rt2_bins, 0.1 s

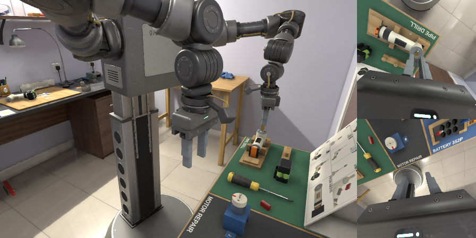R 461 -214 1009, 0 0 -100, 9 -100 0, 46. L 398 298 922, 0 0 -100, -49 87 0, 15. Base. Camera 744 -547 1291, -65 65 -39, 70 71 1

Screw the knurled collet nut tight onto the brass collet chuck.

0 128 128 128 128 128 128 148 128 128 128 128 128 128 186 128 128 128
